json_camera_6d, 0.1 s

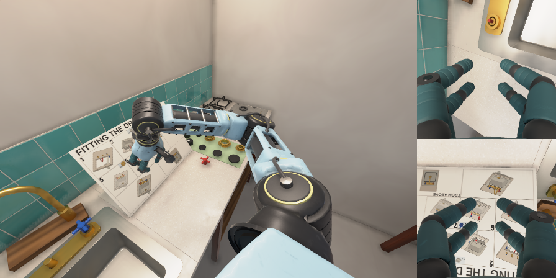R -204 75 520, -30 57 77, -49 60 -64, 25, tips 19 -21 131, 19 21 131, -19 21 131, -19 -21 131. L -473 352 202, -38 55 74, 86 51 7, 34, tips 18 25 131, 19 -25 131, -19 -25 131, -19 25 131. Base. Head -54 38. Camera 1459, 0 -79 -61
{"right": {"position": [-0.204, 0.075, 0.520], "rotation": [0.819, 0.565, -0.101, -0.490, 0.597, -0.636], "gripper": 0.025, "thumb": [0.019, -0.021, 0.131], "index": [0.019, 0.021, 0.131], "middle": [-0.019, 0.021, 0.131], "ring": [-0.019, -0.021, 0.131]}, "left": {"position": [-0.473, 0.352, 0.202], "rotation": [0.337, -0.663, 0.668, 0.860, 0.505, 0.068], "gripper": 0.034, "thumb": [0.018, 0.025, 0.131], "index": [0.019, -0.025, 0.131], "middle": [-0.019, -0.025, 0.131], "ring": [-0.019, 0.025, 0.131]}, "base": [0.000, 0.000, 0.000], "head": [-0.943, 0.656]}

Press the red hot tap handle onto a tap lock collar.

{"right": {"position": [-0.143, 0.055, 0.559], "rotation": [0.819, 0.567, -0.090, -0.500, 0.627, -0.597], "gripper": 0.025, "thumb": [0.019, -0.021, 0.131], "index": [0.019, 0.021, 0.131], "middle": [-0.019, 0.021, 0.131], "ring": [-0.019, -0.021, 0.131]}, "left": {"position": [-0.472, 0.352, 0.202], "rotation": [0.336, -0.663, 0.669, 0.860, 0.506, 0.069], "gripper": 0.034, "thumb": [0.019, 0.025, 0.132], "index": [0.019, -0.025, 0.131], "middle": [-0.019, -0.025, 0.131], "ring": [-0.019, 0.025, 0.131]}, "base": [0.000, 0.000, 0.000], "head": [-0.940, 0.656]}
